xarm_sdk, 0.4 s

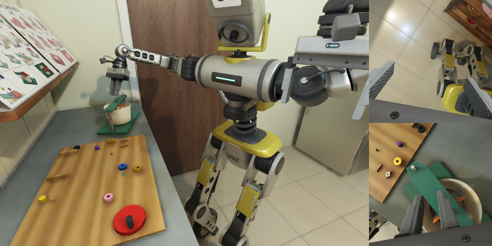R 287 -530 183, 45 15 -88, 32 -95 0, 22. L 195 281 309, 0 0 -100, 0 -100 0, 110. Base. Camera 613 359 441, -59 -67 -44, -74 67 -3
right.set_servo_cartesian([286.8, -529.6, 183.4, 180.0, -28.6, 19.0])
right.set_gripper_position(171)
left.set_servo_cartesian([194.8, 280.9, 309.2, 180.0, 0.0, 0.0])
left.set_gripper_position(850)
base.move(0.0, 0.0, 0.0)

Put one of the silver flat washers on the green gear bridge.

right.set_servo_cartesian([322.9, -441.8, 160.3, 180.1, -22.3, 36.2])
right.set_gripper_position(210)
left.set_servo_cartesian([194.9, 280.9, 309.2, 180.0, 0.0, 0.0])
